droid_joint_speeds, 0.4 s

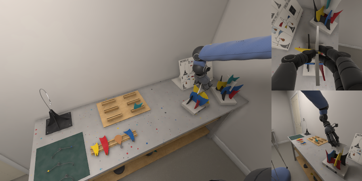R joints 103 60 -131 91 -71 -28 -75, 752 -745 235, 14 -56 -82, -96 -29 4, 0, tips 0 -12 176, 15 10 178, -15 11 177. Torso joints 901. Base. Head -15 43. Camera 137 -32 921, 70 -18 -69, -26 -97 0

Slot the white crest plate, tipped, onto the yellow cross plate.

[-0.12, 0.03, 0.13, -0.01, -0.02, -0.09, 0.02, 1.00, 0.000, 0.000, 0.000, 0.000, 0.000, 0.000, 0.000, 0.000, 0.000, 0.000, 0.000, 0.000, 0.000, 0.00, 0.00]
